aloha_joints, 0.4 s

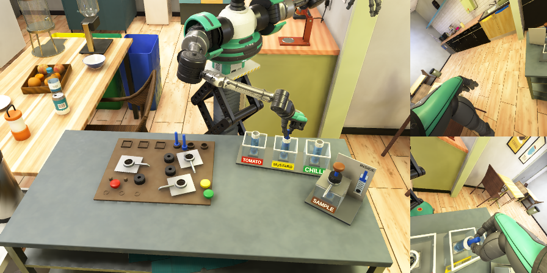R joints 100 51 -109 86 130 -58 -66, 505 -174 155, 0 -1 -100, 7 100 -1, 4, tips 16 32 124, 17 56 126, 7 45 63, -10 43 56, -22 42 51. L joints 111 86 -62 108 92 -100 22, 381 400 464, 0 0 -100, -100 0 0, 96, tips 15 12 123, 21 -106 124, 4 -106 125, -13 -107 122, -28 -104 102. Torso joints 337. Base. Camera 1083 -1080 985, -59 49 -64, 65 76 -1
[1.937, 1.497, -1.077, 1.891, 1.604, -1.743, 0.393, 1.00, 0.015, 0.012, 0.123, 0.021, -0.106, 0.124, 0.004, -0.106, 0.125, -0.013, -0.107, 0.122, -0.028, -0.104, 0.102, 1.750, 0.885, -1.902, 1.493, 2.266, -1.018, -1.148, 0.04, 0.016, 0.032, 0.124, 0.017, 0.056, 0.126, 0.007, 0.045, 0.063, -0.010, 0.043, 0.056, -0.022, 0.042, 0.051, 0.337, 0.000, 0.000, 0.000]

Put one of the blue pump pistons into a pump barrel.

[1.937, 1.497, -1.077, 1.892, 1.604, -1.744, 0.393, 1.00, 0.015, 0.012, 0.123, 0.021, -0.106, 0.124, 0.004, -0.106, 0.125, -0.013, -0.107, 0.122, -0.028, -0.104, 0.102, 1.796, 0.927, -1.880, 1.538, 2.257, -1.067, -1.108, 0.20, 0.016, 0.021, 0.124, 0.015, 0.070, 0.125, 0.007, 0.045, 0.067, -0.010, 0.041, 0.059, -0.022, 0.041, 0.054, 0.337, 0.000, 0.000, 0.000]
